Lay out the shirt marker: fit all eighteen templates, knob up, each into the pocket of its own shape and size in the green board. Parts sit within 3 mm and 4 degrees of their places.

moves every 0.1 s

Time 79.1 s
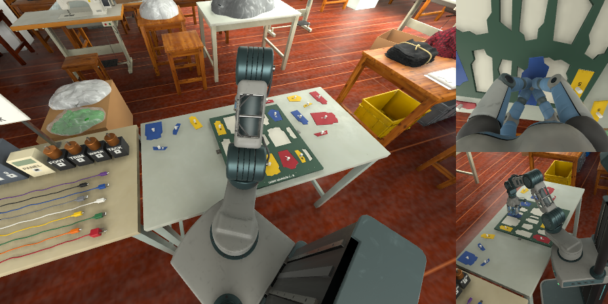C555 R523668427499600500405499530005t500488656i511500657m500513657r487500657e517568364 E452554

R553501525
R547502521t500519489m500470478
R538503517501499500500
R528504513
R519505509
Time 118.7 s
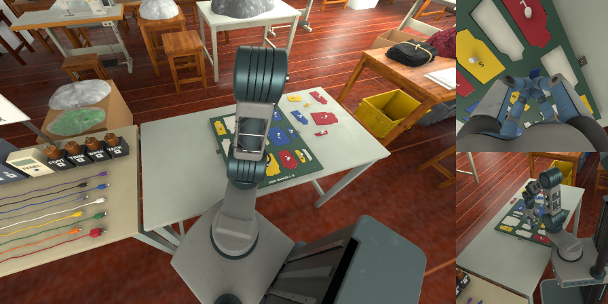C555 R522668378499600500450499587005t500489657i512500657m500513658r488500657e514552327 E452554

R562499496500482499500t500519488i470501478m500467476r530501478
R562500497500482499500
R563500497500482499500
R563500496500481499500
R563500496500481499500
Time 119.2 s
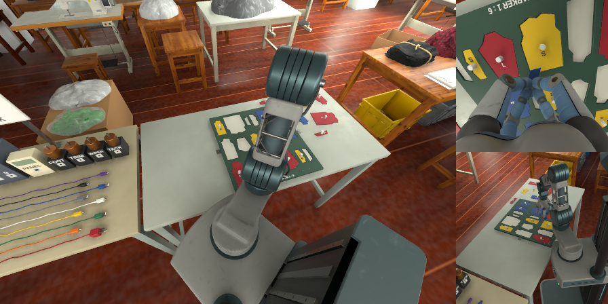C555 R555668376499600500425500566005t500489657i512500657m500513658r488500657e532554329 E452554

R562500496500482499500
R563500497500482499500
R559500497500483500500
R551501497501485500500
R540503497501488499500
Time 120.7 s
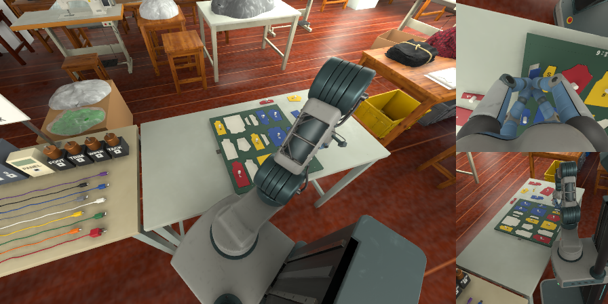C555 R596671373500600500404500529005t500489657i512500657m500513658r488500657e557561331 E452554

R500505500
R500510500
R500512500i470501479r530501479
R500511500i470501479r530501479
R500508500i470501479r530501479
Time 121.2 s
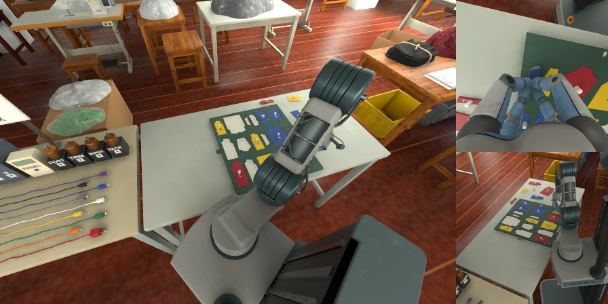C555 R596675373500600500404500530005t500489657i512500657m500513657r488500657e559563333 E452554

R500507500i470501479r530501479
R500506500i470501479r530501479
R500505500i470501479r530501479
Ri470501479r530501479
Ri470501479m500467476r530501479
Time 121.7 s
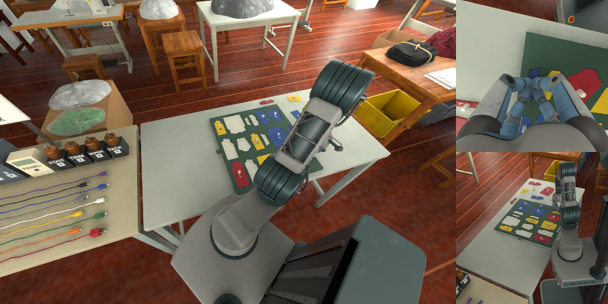C555 R596678373500600500404500529006t500488657i513500657m500513658r488500657e560564334 E452554

Ri470501479r530501479
Ri470501479r530501479
Ri470501479r530501479
Rt500510495i484501491m500482490r516501491
R500500500t500501500i501500500m500501500r501500500
Rt500498500i502500500m500502500r498500500
R500499500t500496500i504500500m500504500r496500500
Rt500489499i510500499m500509499r490500499
R500497500t500488499i511500499m500511499r488500499
R499496499t500492500i507500500m500507500r492500500
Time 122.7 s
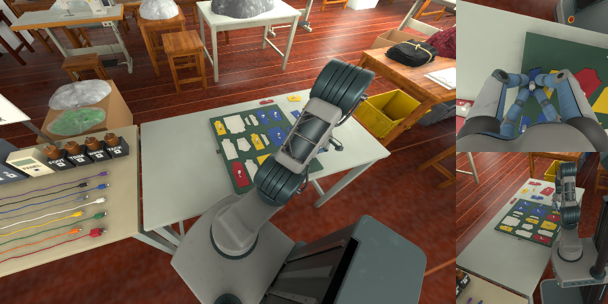C555 R596677373500600500404500529029t500476657i523500657m500524657r477500657e560563334 E452554

R498494498
R496493496t500500501
R493491493
R489490489
R485489485
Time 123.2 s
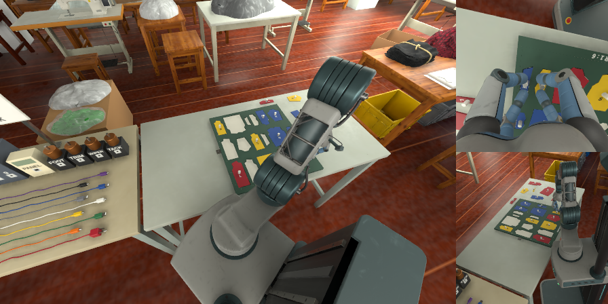C555 R592673370500600500404500530031t500475658i525500657m500525658r475500657e556560330 E452554

R482489481
R478489478
R475489475
R471489471
R468489467e474490464
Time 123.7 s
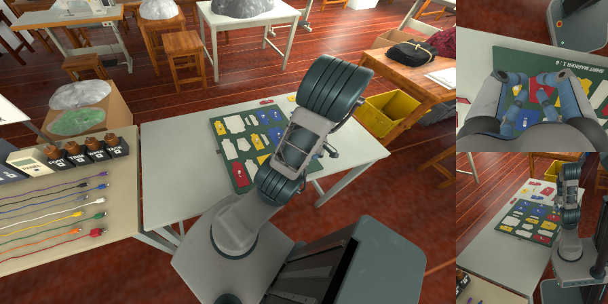C555 R579667357501600500404500530031t500475658i525500657m500525658r475500657e545554318 E452554

R464490464
R469492468e479497457
R477494478e498499460
R486496484e511500466
R491498490e511500478
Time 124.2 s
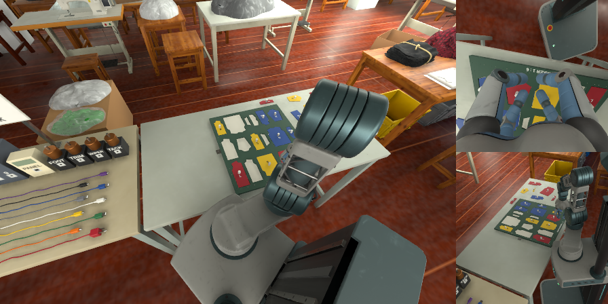C555 R567663344501600500404501530031t500475658i525500657m500525658r475500657e538552297 E452554

R495499496
hold
hold
hold
hold
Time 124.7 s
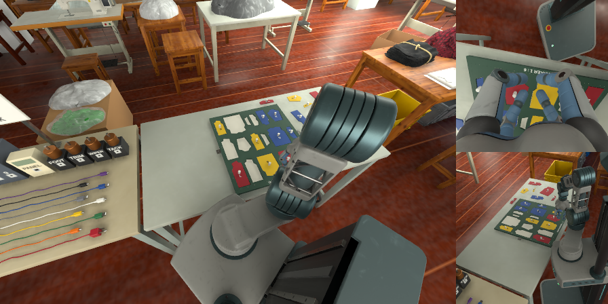C555 R566663344500600500404500530031t500475658i525500657m500525658r475500657e539552295 E452554

B497500505
B493500512
B488500521
R500500500 B484500529
B480499537
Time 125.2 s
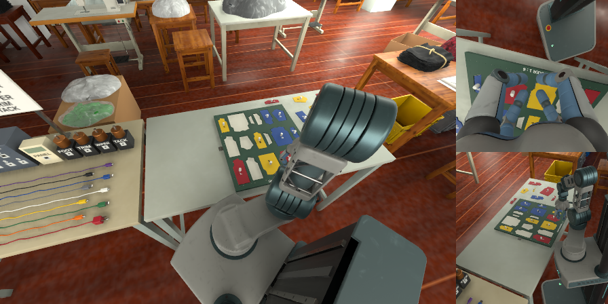C555 R566663344500600500404500530031t500475658i525500657m500525658r475500657e539552295 E452554

R500500500500499500500 B475499544
B471499549
R500500500 B468498555
B465498562
B462498566
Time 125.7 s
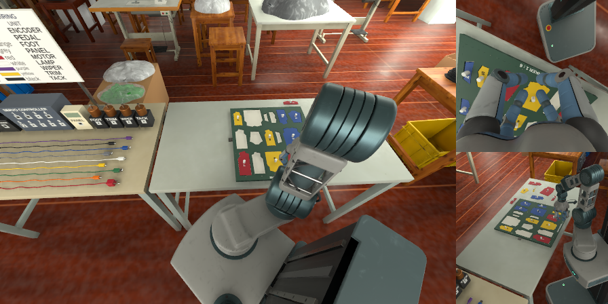C555 R566663344500600500404500529031t500475658i525500657m500525658r475500657e539552296 E452554

B459497570
B456497575
B455497577
R500500500 B454496579
B453496582
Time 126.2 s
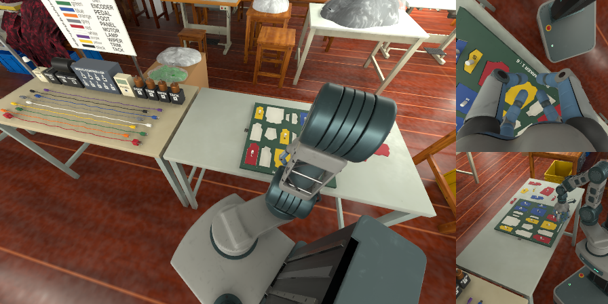C555 R566663344500600500404500529031t500475658i525500657m500525658r475500657e539552296 E452554

B452496581
B453496580
B453496580
B454496578
B456496575
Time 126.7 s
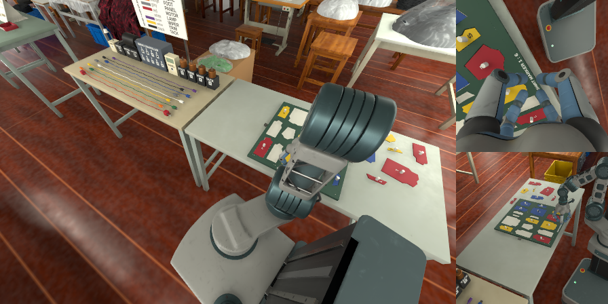C555 R566663344500600500404500529031t500475658i525500657m500525658r475500657e538552296 E452554

B458497572
B460497567
B462497564
B466497559
B469498552
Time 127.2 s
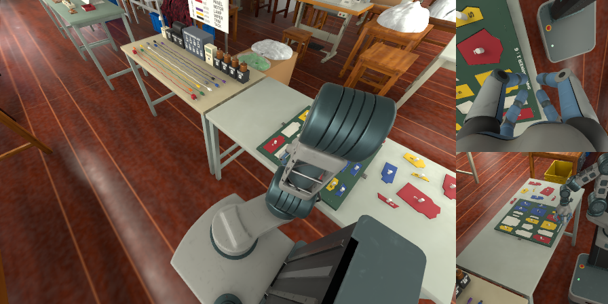C555 R566663344500600500404500529031t500475658i525500657m500525658r475500657e539552296 E452554

B473498545
B477498539
R500500500 B481499532
B485499524
B490499517
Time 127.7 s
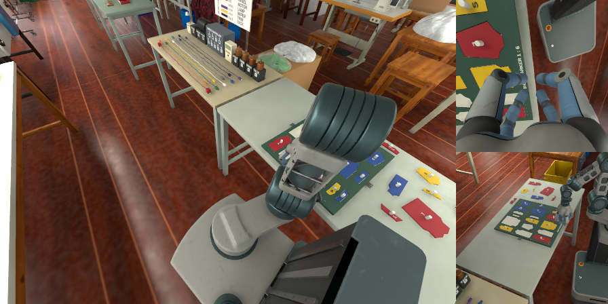C555 R566663344500600500404500529031t500475658i525500657m500525658r475500657e539552295 E452554

R500500500 B495499511
B497499502
B494499493
B488499479
R501499499 B481500464
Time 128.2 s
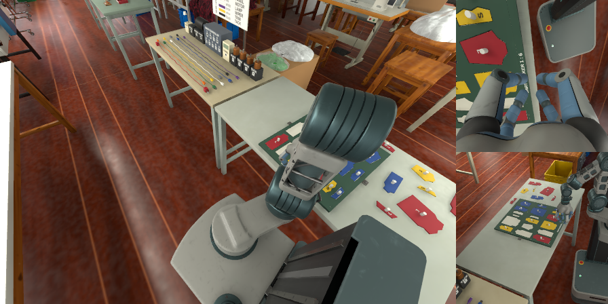C555 R566663343500600500404500529031t500475658i525500657m500525658r475500657e539552296 E452554

R501499499500501500500 B474500450
R502500499 B468501439
B463502428
R501500499 B459503421
B456504417
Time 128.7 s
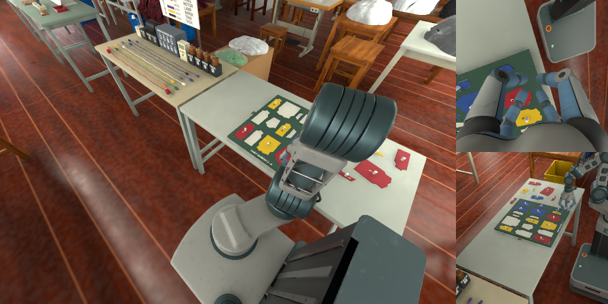C555 R567663343500600500404500530031t500475658i525500657m500525658r475500657e537552297 E452554

B455504415
B455504417
B455504420
B457504423
B461504430
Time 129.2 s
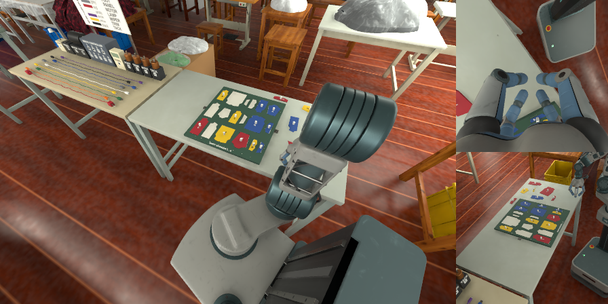C555 R566663343500600500404500530031t500475658i525500657m500525658r475500657e537552297 E452554

B465504439
B470503451
B477502463
B484502475
R498500501 B491502486
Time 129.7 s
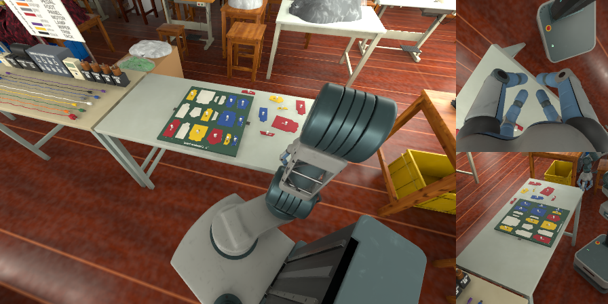C555 R567663343500600500404500530031t500475658i525500657m500525658r475500657e539552296 E452554

R498500501 B497502495
B503502493
B507502484
B510501472
R501500499 B512501461
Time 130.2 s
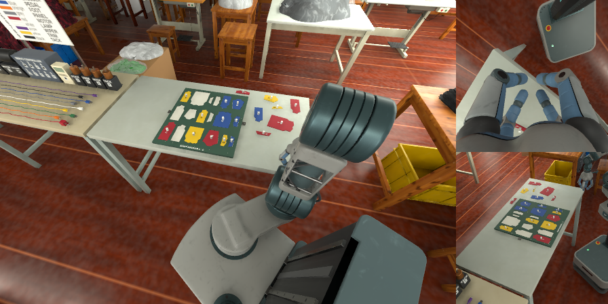C555 R566663344500600500404500529031t500475658i525500657m500525658r475500657e539552295 E452554

B516501452
B519501445
B521500436
B523500427
B526499422
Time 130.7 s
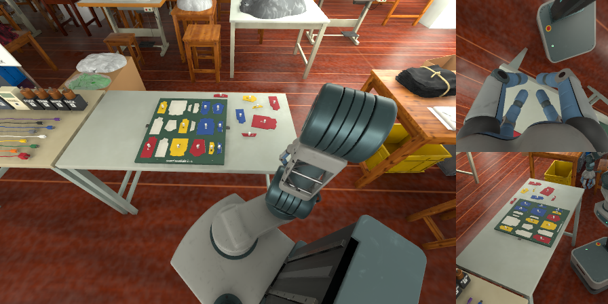C555 R566663343500600500404500530031t500475658i525500657m500525658r475500657e540552295 E452554

B528499416
R500500500 B528498412
B529498409
B530498409
B530497409
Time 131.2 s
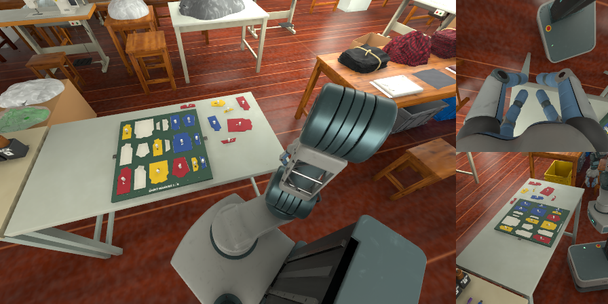C555 R567663343500600500404500530031t500475658i525500657m500525658r475500657e540552295 E452554

B529497410
B529497414
B528497420
B526497424
B524498431
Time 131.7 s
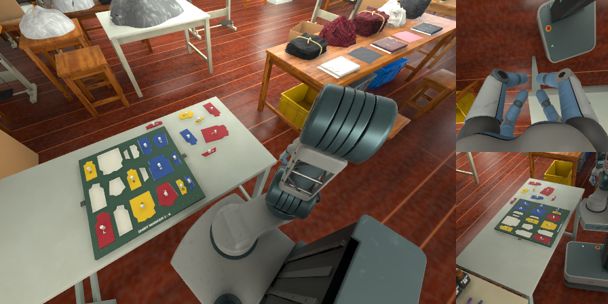C555 R567663343500600500404500530031t500475658i525500657m500525658r475500657e540552295 E452554

B521498439
B519498447
B516498455
R500500501 B513499465
B509499475
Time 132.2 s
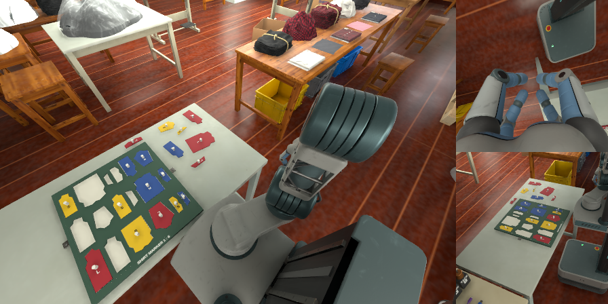C555 R567663343500600500404500530031t500475658i525500657m500525658r475500657e540552295 E452554

B506499485
R499500500 B503499494
hold
hold
hold
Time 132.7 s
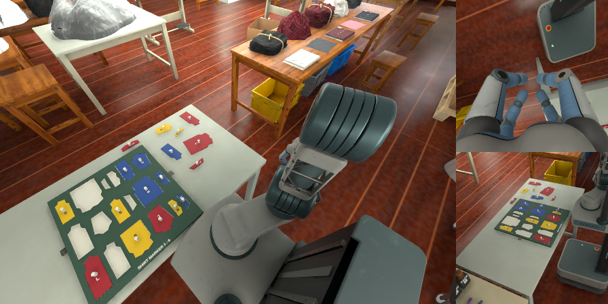C555 R566663344500600500404500529031t500475658i525500657m500525658r475500657e539552295 E452554

B500500500 E506500
E528501
E561503
E594505
E616506
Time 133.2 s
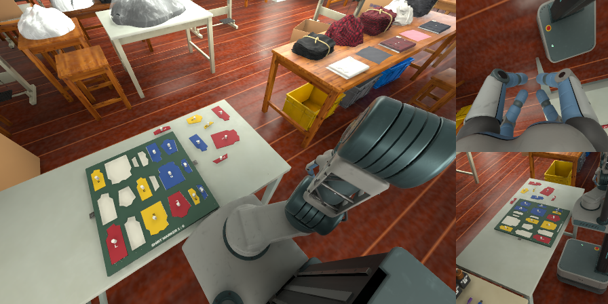C556 R595663321500600500416500554031t500475658i525500657m500525658r475500657e556552281 E468555

E622506
E610505
E582503
hold
hold
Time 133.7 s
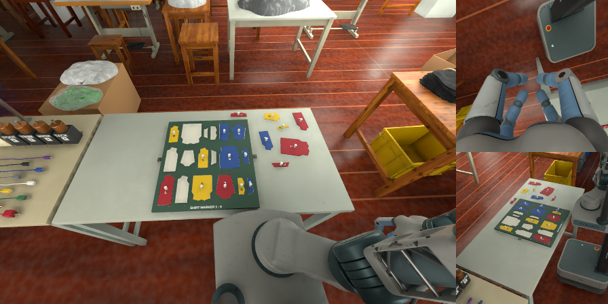C557 R626663266500600500451500587031t500475658i525500657m500525658r475500657e573551249 E495556

hold
hold
hold
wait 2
R498505506500498500500e505500499
R495510513500496500500e510500499
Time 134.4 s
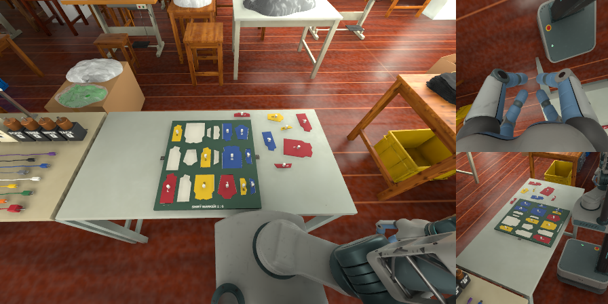C557 R625664266500600500450500587031t500475658i525500657m500525658r475500657e574551248 E496556

R491511524500492500500e510500501
R487508534500489500500e509500505
R483506546501486500500e510501509
R480504554501483500500e511501513
R478502557501482500500e512503517
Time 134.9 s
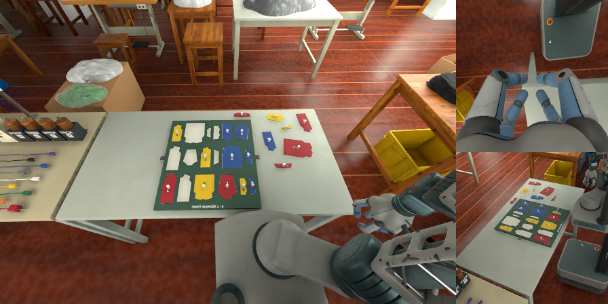C557 R617668287500600499431501572031t500475658i525500657m500525658r475500657e579552251 E496556

R477500558500481500500e510504522
R477500558500481500500e508505528
R477500559501481501500
R478500559501482501500
R478499558501482500500
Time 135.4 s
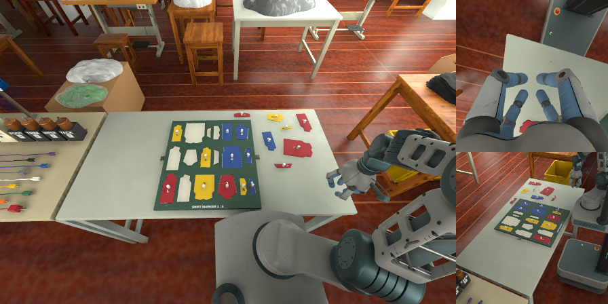C557 R606668318500600499411500545031t500475658i525500657m500525658r475500657e584554267 E496556

R478499558501482500500
R478500557501481500500
R478501558501481500500
R478500558500482500500
R478500558500482500500
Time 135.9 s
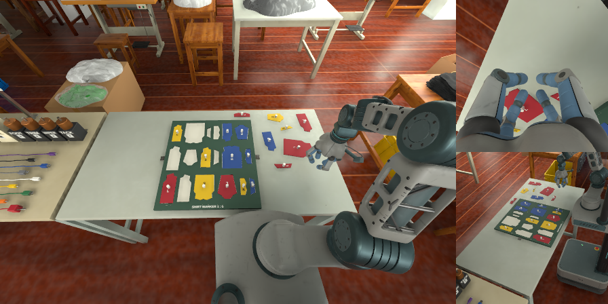C557 R595668348500600499401500513031t500475658i525500657m500525658r475500657e584558290 E496556

R478500556501482500500
R480501550501484500500
R484502543501486500500
R488504532501489500500
R491504523501493500500
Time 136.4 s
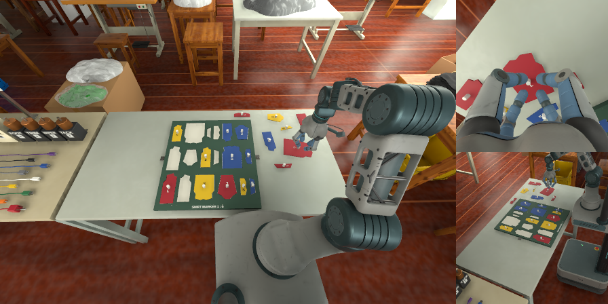C557 R586669371500600499401500488031t500475658i525500657m500525658r475500657e580564310 E496556

R494504514501496500500
R497504509501497500500
hold
hold
hold
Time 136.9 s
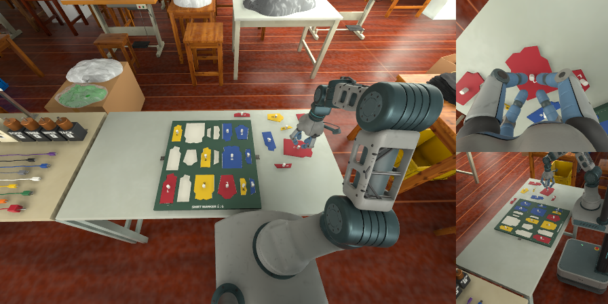C557 R585670374500600500401500484031t500475658i525500657m500525658r475500657e580565314 E496556

hold
hold
R500508500
R500515500t500505500i496500500m500495500r505500500
R500518500
R500516500t500506500i496500500m500495500r505500500
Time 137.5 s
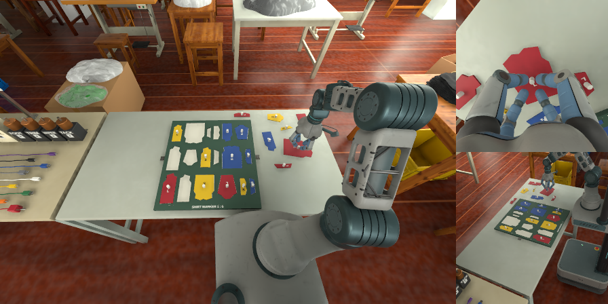C557 R585675374500600500401500484024t500479658i522500657m500522658r478500657e580567316 E496556

R500512499t500506500i496500500m500495500r505500500
R501508500t500506500i496500500m500495500r505500500
R500504500t500506500i496500500m500495500r505500500
R500502500t500506500i495500500m500494500r505500500
Rt500506500i495500500m500494500r505500500
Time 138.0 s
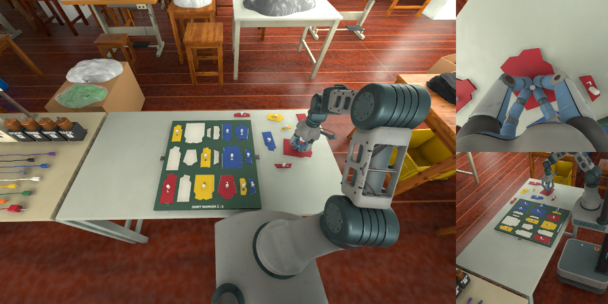C557 R585679374500600500401500484010t500487658i517500657m500516658r485500657e580569318 E496556

Rt500500499i495500500m500500499r505500500
Ri498500500m500500499r500500499
Rt500511494i489500494m500485492r512500493
Rt500520490i478500486m500473485r524500485
Rt500524486i470500478m500466477r532500478
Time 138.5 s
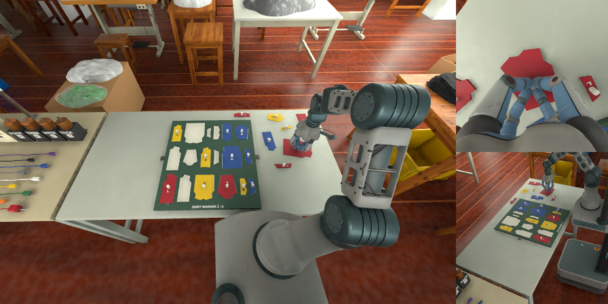C557 R585679374500600500401500484006t500489657i513500657m500514658r488500657e580569318 E496556

Rm500466477
R500496500r530500479
R500490500
R497484501500501499500e498498491
R491480502500503499500e495496491
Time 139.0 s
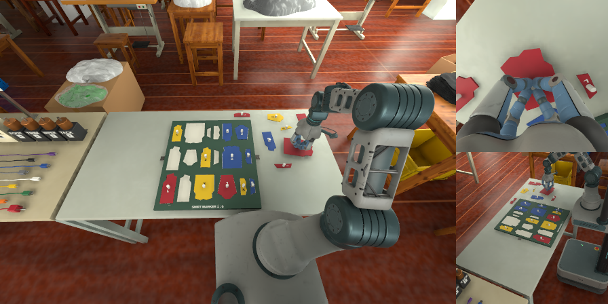C557 R585676374500600500401500485005t500490657i513500657m500514658r488500657e580568316 E496556

R480481503500506500500e491494495
R468484506500509501500e486491501
R456488508499513500500e480494505
R446492510499516500500e476498509
R440496511500518500500e474502511
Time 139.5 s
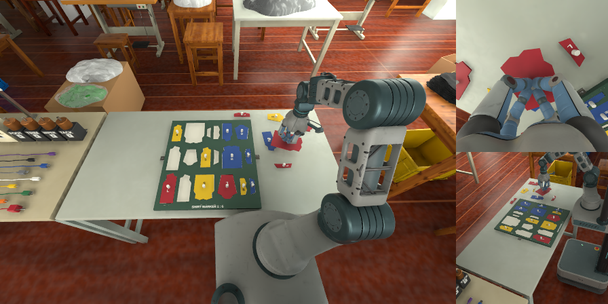C557 R566668377500600500400500504005t500490657i513500657m500514658r488500657e571564316 E496556

R438498511500519500500e472503514
R438500511500519500500
R438500511500518501500
R438500511500518501500
R438500511500519501500
